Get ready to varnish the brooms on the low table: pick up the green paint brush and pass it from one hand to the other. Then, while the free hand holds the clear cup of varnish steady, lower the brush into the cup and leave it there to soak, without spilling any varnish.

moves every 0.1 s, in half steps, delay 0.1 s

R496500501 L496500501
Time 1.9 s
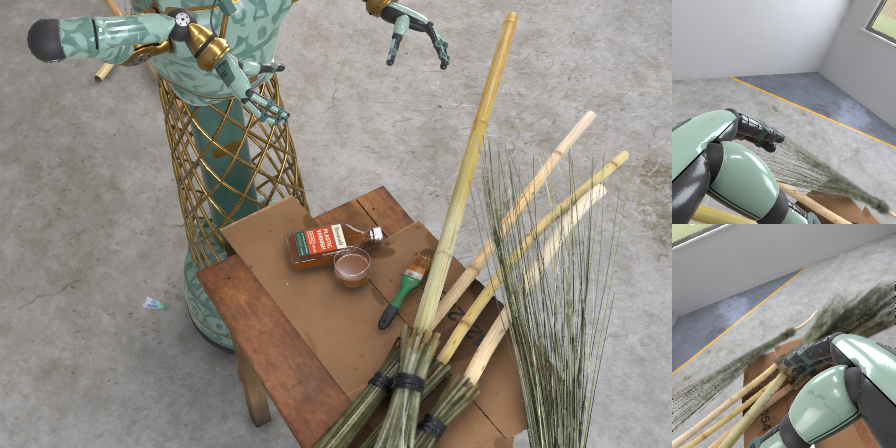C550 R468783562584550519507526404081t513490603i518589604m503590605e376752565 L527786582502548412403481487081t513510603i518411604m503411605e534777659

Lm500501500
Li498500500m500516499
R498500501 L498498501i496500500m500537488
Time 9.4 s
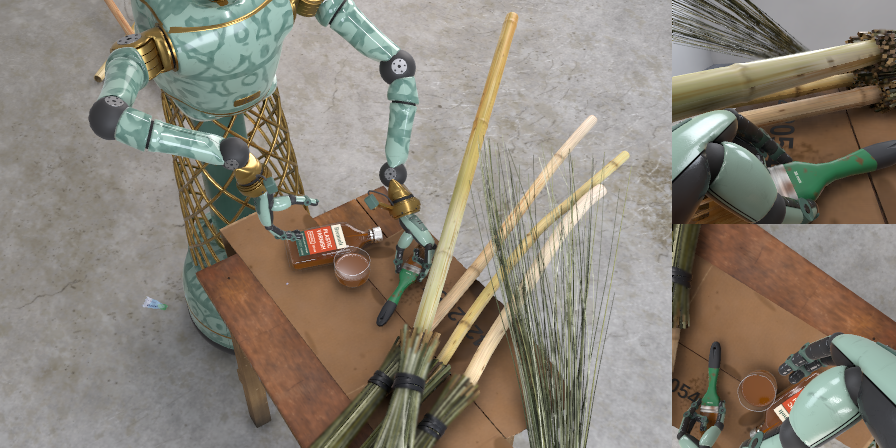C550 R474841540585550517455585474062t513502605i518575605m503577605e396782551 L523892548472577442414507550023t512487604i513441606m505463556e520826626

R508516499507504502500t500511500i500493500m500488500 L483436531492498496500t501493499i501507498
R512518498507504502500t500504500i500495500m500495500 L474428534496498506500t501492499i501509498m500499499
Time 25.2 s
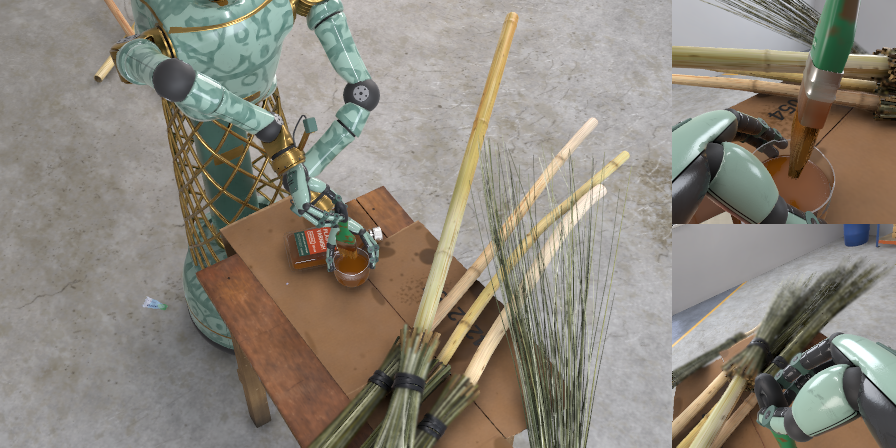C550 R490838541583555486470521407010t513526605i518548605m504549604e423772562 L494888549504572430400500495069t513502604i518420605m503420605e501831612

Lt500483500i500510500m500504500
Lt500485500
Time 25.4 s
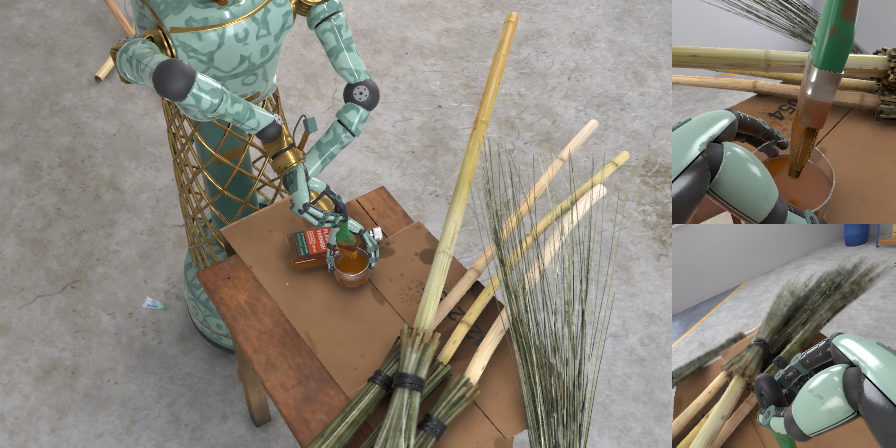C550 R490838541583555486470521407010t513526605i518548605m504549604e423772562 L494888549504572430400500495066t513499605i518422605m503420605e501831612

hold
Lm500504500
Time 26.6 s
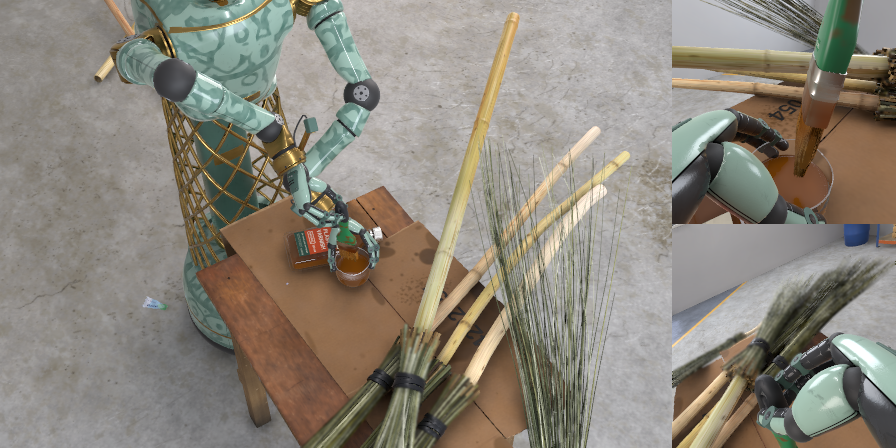C550 R490838541583555486470521407010t513526605i518548605m504548604e424772562 L494888549504572430400500495064t513498605i517422605m503421605e501831612

R499506503499500498500
R499516503501498497500
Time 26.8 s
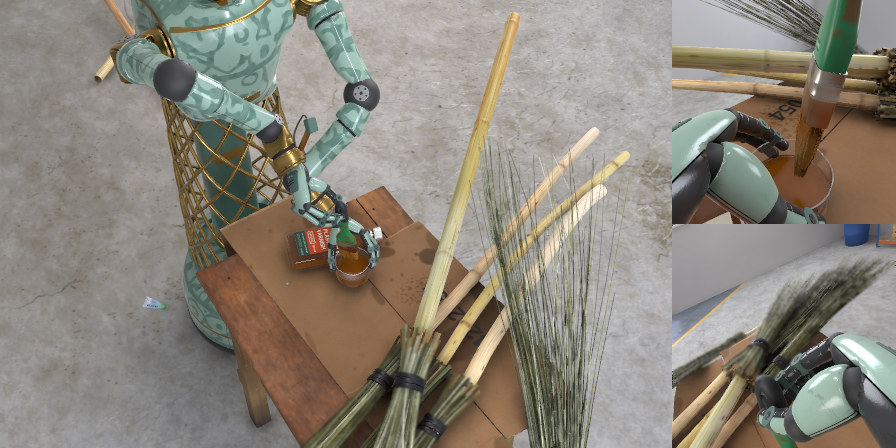C550 R490838541583555486470521407010t513526605i518548605m504548604e424772562 L494888549504572430400500495064t513498605i517422605m503421605e501831612

R498526501503498497500
R497530499505498496500
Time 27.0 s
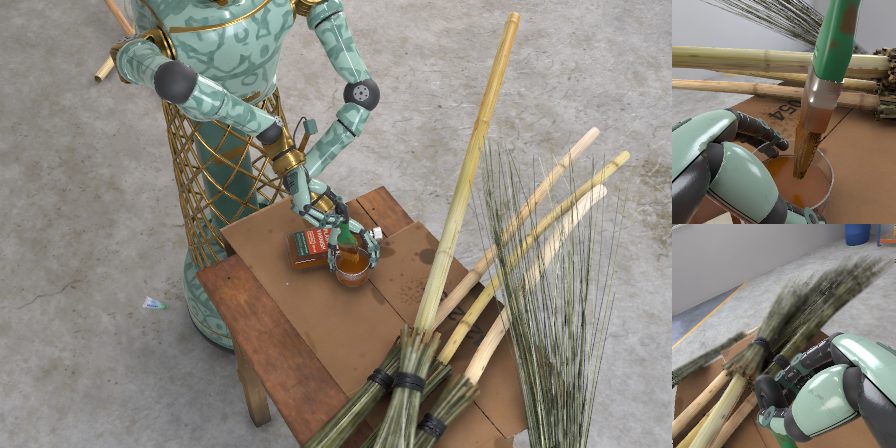C550 R490839541583554487471522407010t513526605i518548605m504548604e424774561 L494888549504572430400500495064t513498605i517422605m503421605e501831612

R496534495507498496500
R492538490511498496500
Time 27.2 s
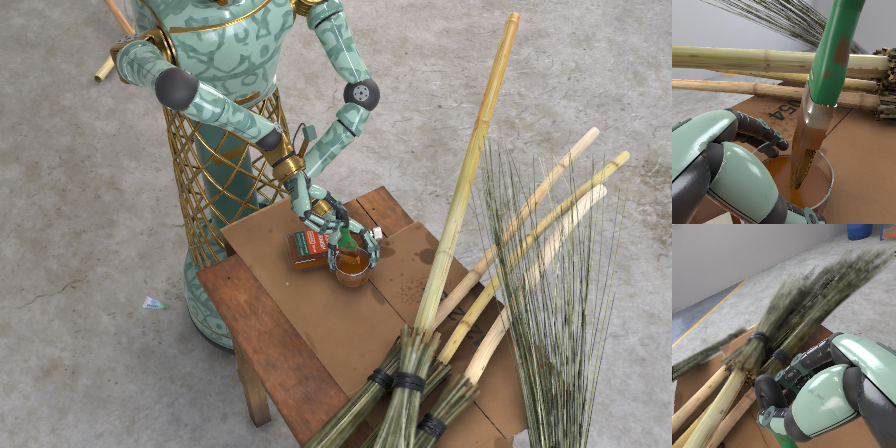C550 R490843541584553488472524407010t513526605i518548604m504548604e424776560 L494888549504572430400500495064t513498605i517422605m503421605e501831612

R490540484517498494500
R490538478520498491500 L499498503
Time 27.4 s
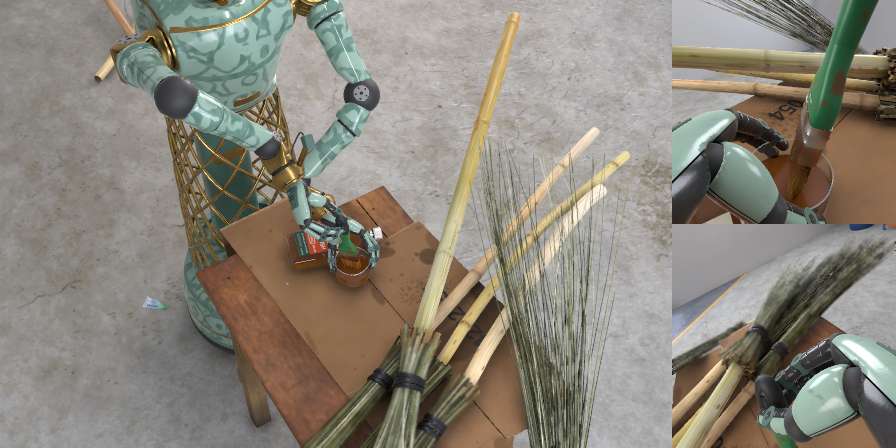C550 R490847539585552491473528408010t513526605i518547604m504548604e423780558 L494888549504572430400500495064t513498605i517422605m503421605e501831612

R489536474522500490500
R487532475523500492500
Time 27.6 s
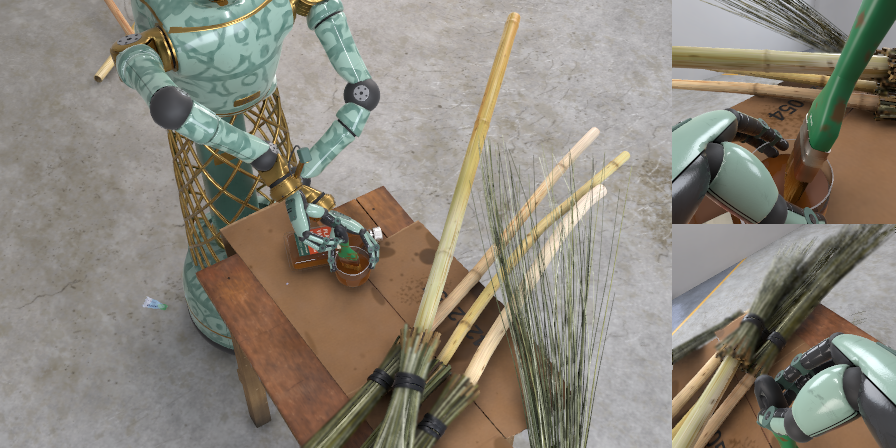C550 R489851537587550496475536410010t513526605i518547604m504548604e420784555 L494888549504572430400500495064t513498605i517422605m503421605e502831612

R489526479521500493500
R490520482517500494500t501513497i500495499m500494498
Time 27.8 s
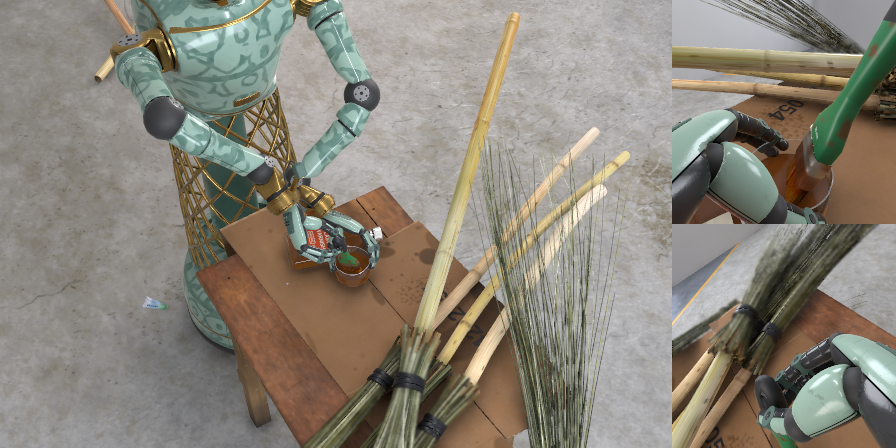C550 R488855534588547500476544414010t513526605i518547604m504548604e417787553 L494888549504572430400500495064t513498605i517422605m503421605e502831612

R491514486513500496500
R495510491509500497500
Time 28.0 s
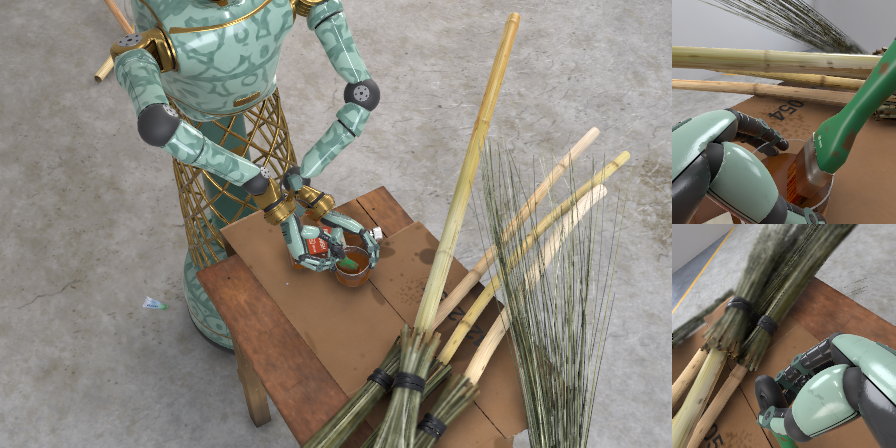C550 R487857532589545503477551417010t513526605i518548605m503548604e414789552 L494888549504572430400500495064t513498605i517422605m503421605e502831612

R497504497t501513496i499494497
R498500501502500499500
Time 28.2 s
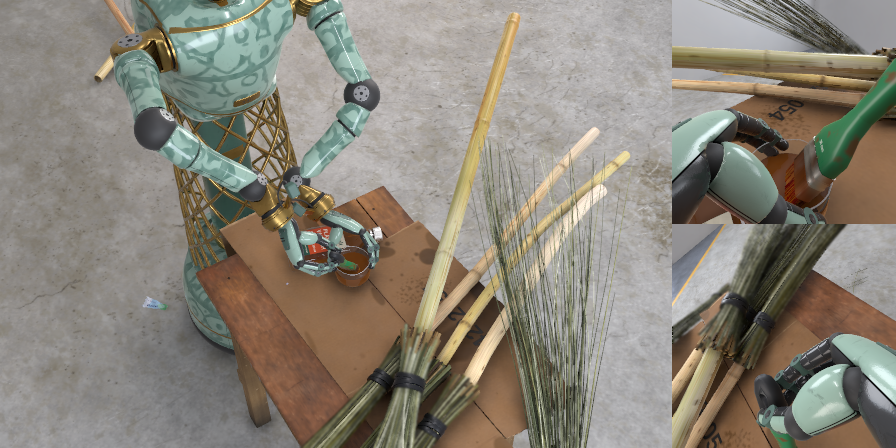C550 R486858531590544505478554419010t513526605i518548605m503549605e413790552 L494888549504572430400500495064t513498605i517422605m503421605e502831612

hold
hold
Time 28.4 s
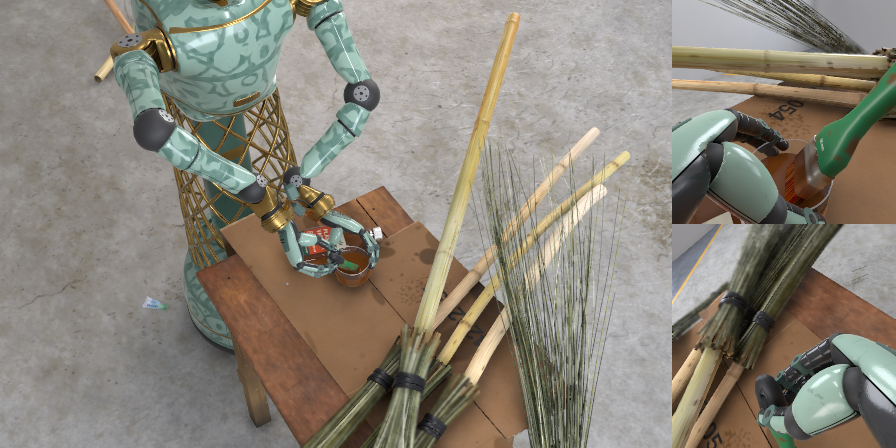C550 R486859530590543505478555419010t513526605i517548605m503549605e413790551 L494888549504572430400500495064t513498605i517422605m503421605e502831612

R499500503t500510498i500495499m501495498
R499502503t500503499i500498499m500498499
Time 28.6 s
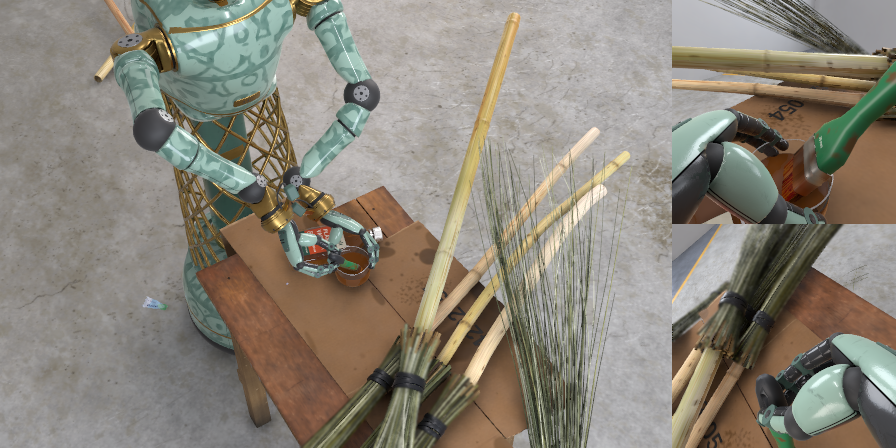C550 R486859530590543505478555420010t513526605i517548605m503549605e413790551 L494888549504572430400500495064t513498605i517422605m503421605e502831612

R498502501t500499500i500501500m500501500
Rt500498500i500502500m500502500
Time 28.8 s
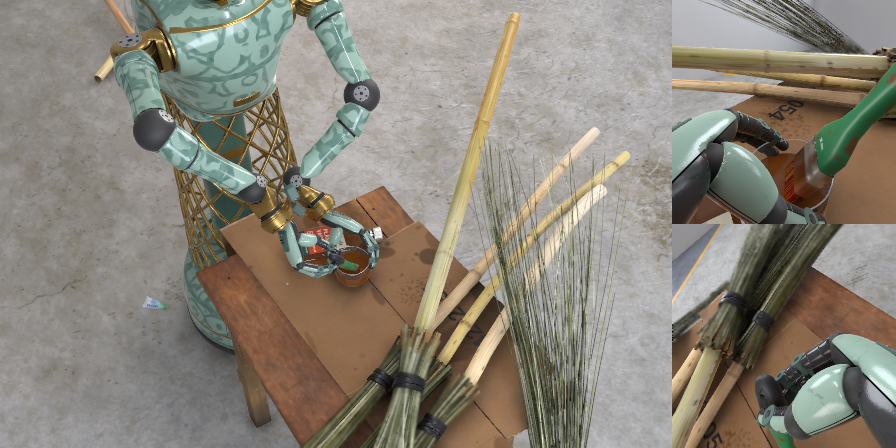C550 R486859530590543506478555420010t513526605i517548605m503549605e413790551 L494888549504572430400500495064t513498605i517422605m503421605e502831612

R498502501t500497500i500504500m500504500
R498500501t500496500i500504500m500504500
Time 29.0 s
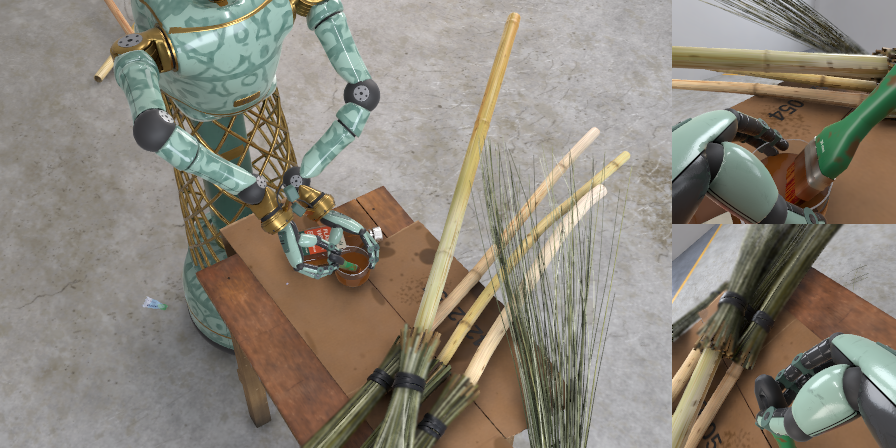C550 R486859530590543506478555420013t513524605i517550605m503550605e413791551 L494888549504572430400500495064t513498605i517422605m503421605e502831612

R492496501t500490499i500512500m500512500
R485492501t500484499i500520500m500519500
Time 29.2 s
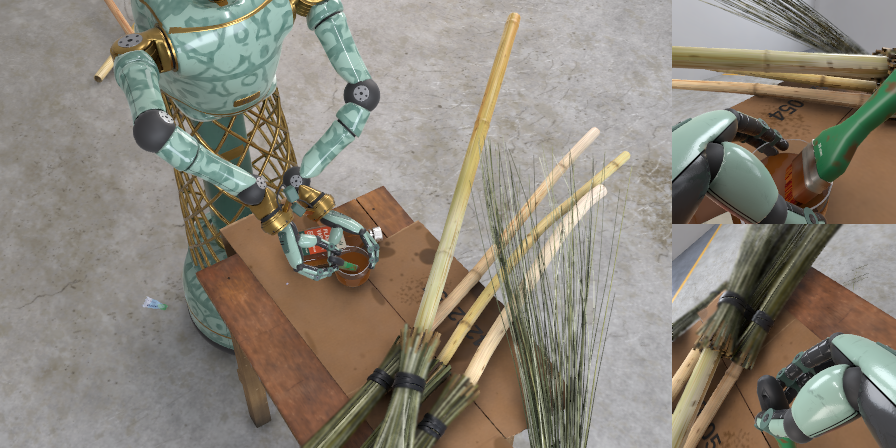C550 R486859530590543506478555420018t513522605i517552605m503553605e413791551 L494888549504572430400500495064t513498605i517422605m503421605e502831612

R475488500t500478499i500525500m500523500 Lt500493501i500505501m500501500
R466482501t500483500i500518500m500518500 Lt500504501i500498501m500494500
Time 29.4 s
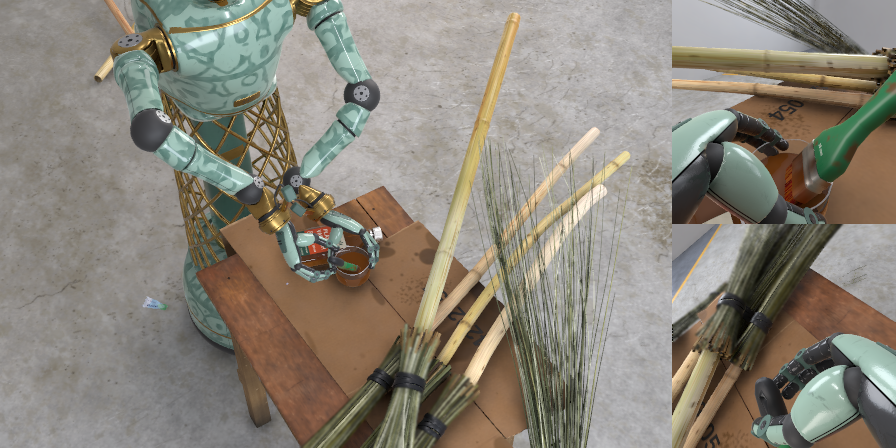C550 R485858530590543505478555420035t513515605i517562605m503562605e411790551 L494888549504572430400500495064t513498605i517422605m503421605e502831612

R458476500 L501498504t500511499i500490499m500490500
R451470500 L499498504t500512498i500492499m500491500
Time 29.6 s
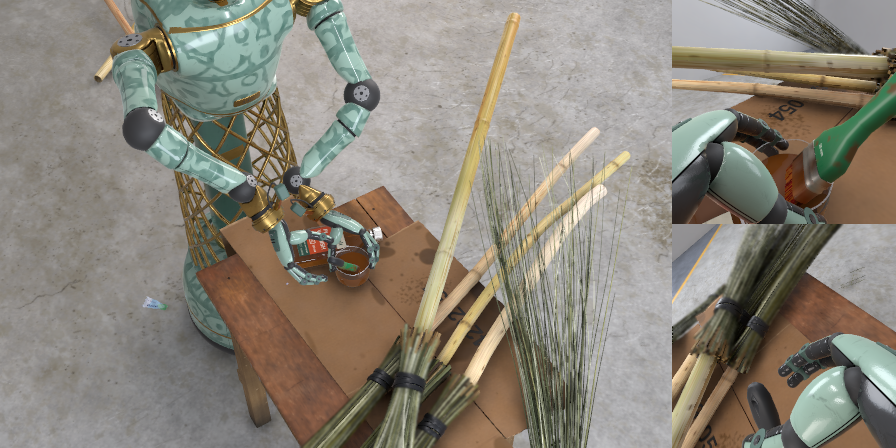C550 R480856530590543505478555420066t513500605i517579605m503578605e405787550 L494887549504572430400500495070t512501605i518419606m503417605e502831612

R444462498 L499492509t500510497i500492498
R438458498 L501486515t500504499i500496499
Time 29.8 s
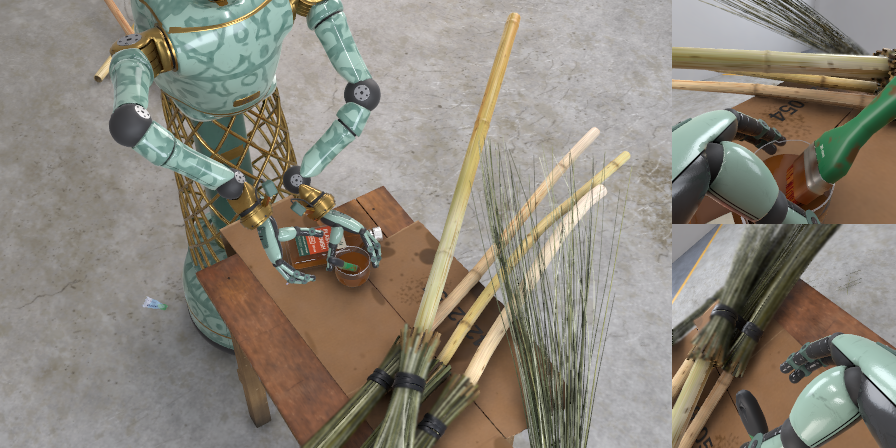C550 R476853529590543505478555420070t513498605i517580605m503580605e402785550 L494887550504572430400500495081t513507604i518414605m503412605e502831612

R439456500 L501478523i500498500
R446458501 L503470527
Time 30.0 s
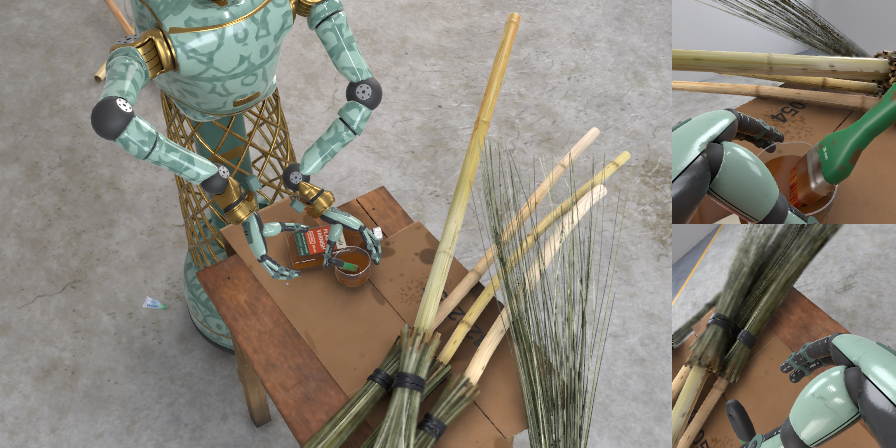C550 R469849529590543505478555420070t513498605i517580605m503580605e395781551 L494886551504572430400500495081t513511603i518410604m503411605e503830613

R460468501 L506460532t500499500e532488514
R475478500 L509452539
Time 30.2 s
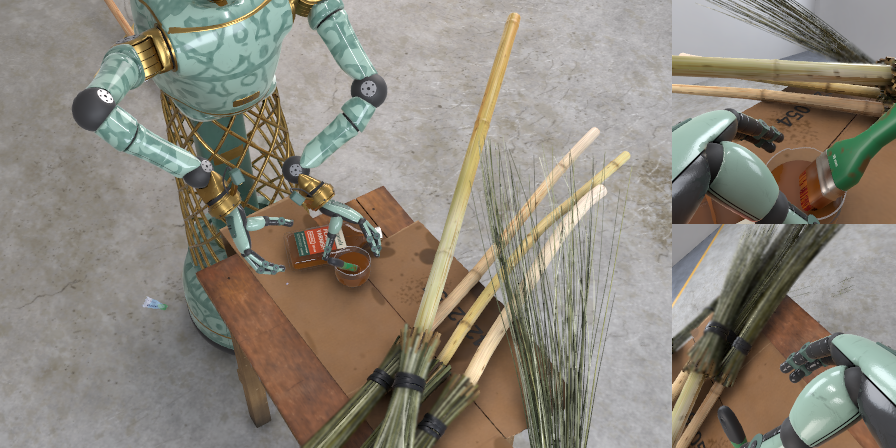C550 R463844528590543505478555420070t513498605i517580605m503580605e389777553 L494883554504572430400500495081t512511603i518410604m503410605e506829614

R488490502500500500500 L515442544
L518434547
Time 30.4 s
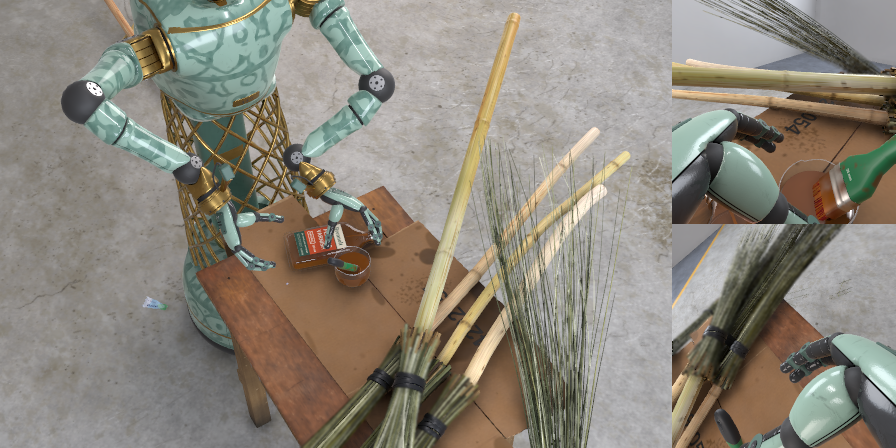C550 R459841528590543505478555420070t513498605i517580605m503580605e385775555 L495876559504572430400500495081t513510603i518411604m503410605e513825617

R499500503 L520430546
L521432544
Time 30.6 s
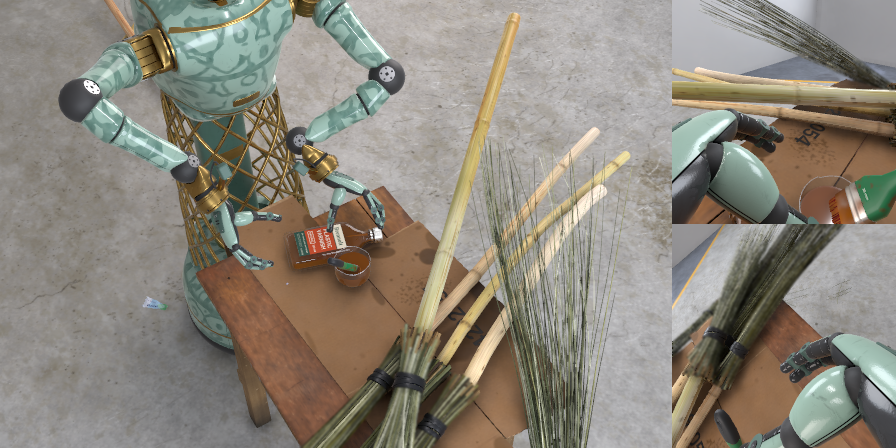C550 R459841528590543506478555420070t513498605i517580605m503580605e385775554 L497870563503572430400500495081t513510603i518411604m503410605e516823618

L518446534
L512464523
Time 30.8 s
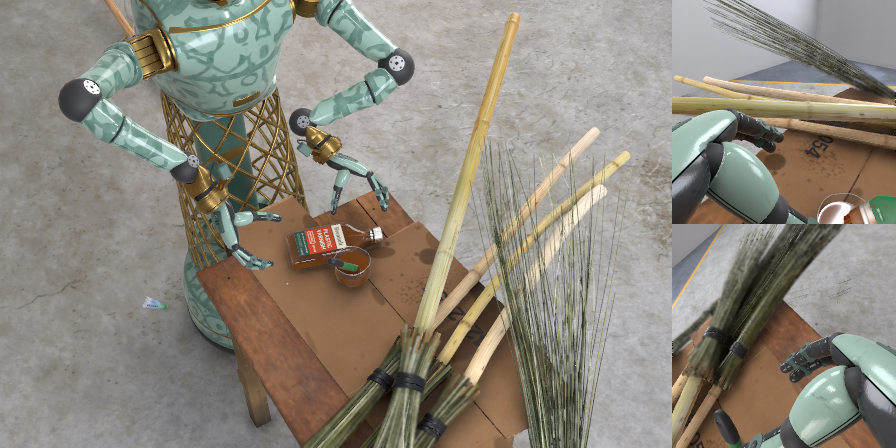C550 R459841528590543505478555420070t513498605i517580605m503580605e385775555 L500861568503572430400500495081t512511603i518411604m503410605e521818622

L506482511
hold
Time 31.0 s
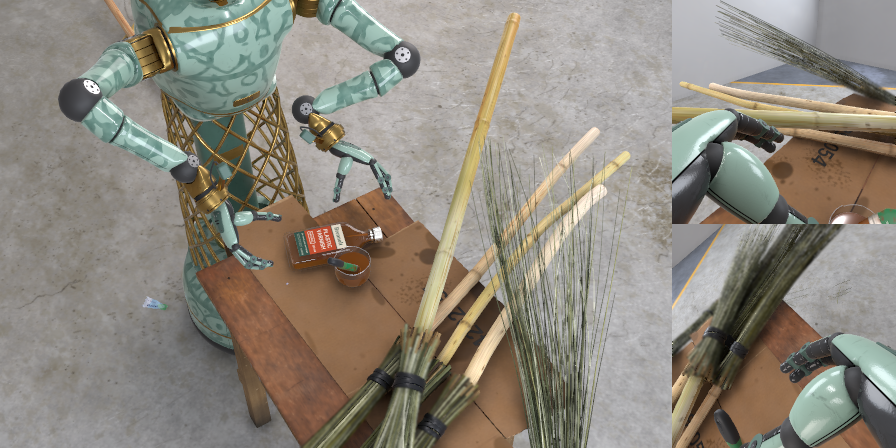C550 R459841528590543505478555420070t513498605i517580605m503580605e385775555 L501858570503572430400500495081t512511603i518411604m503410605e522817622

hold
hold
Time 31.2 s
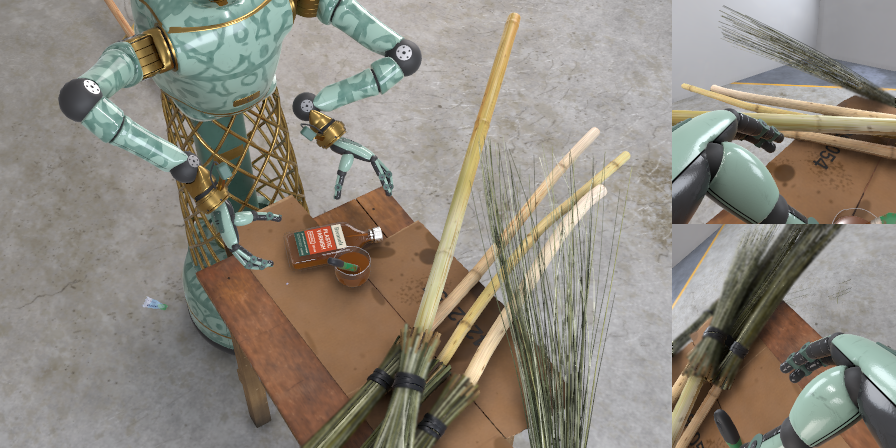C550 R459841528590543505478555420070t513498605i517580605m503580605e385775555 L501858570504572430400500495081t512511603i518411604m503410605e523817622

hold
hold
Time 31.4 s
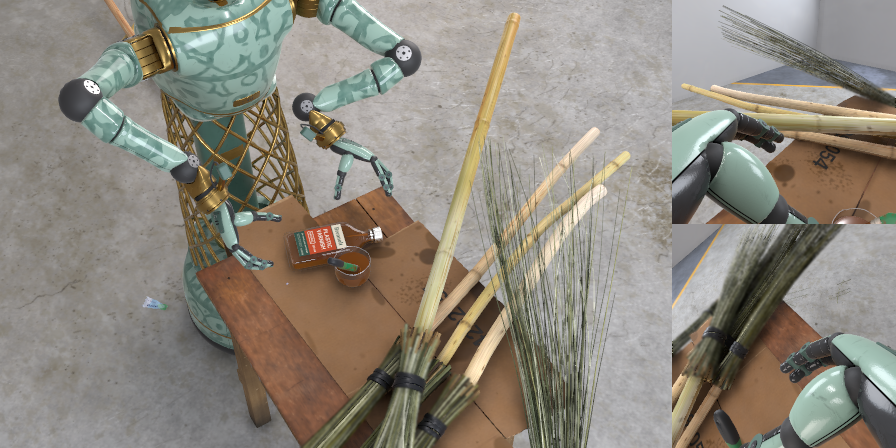C550 R459841528590543505478555420070t513498605i517580605m503580605e385775555 L501858570504572430400500495081t512511603i518411604m503410605e522817622

hold
hold
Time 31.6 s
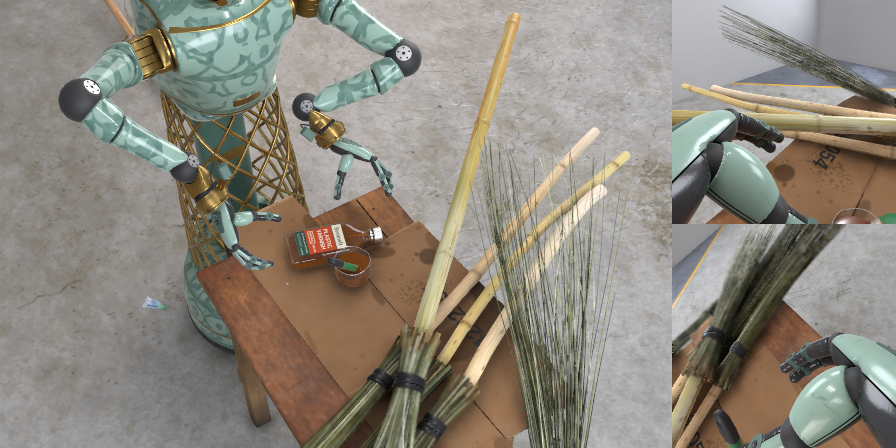C550 R459841528590543505478555420070t513498605i517580605m503580605e385775555 L501858570504572430400500495081t512511603i518411604m503410605e522817622

hold
hold
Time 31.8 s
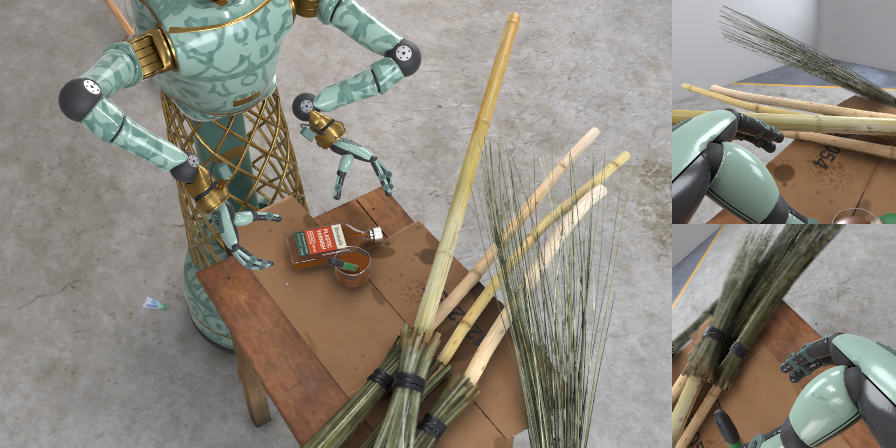C550 R459841528590543505478555420070t513498605i517580605m503580605e385775555 L501858570504572430400500495081t512511603i518411604m503410605e522817622

hold
hold
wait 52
done
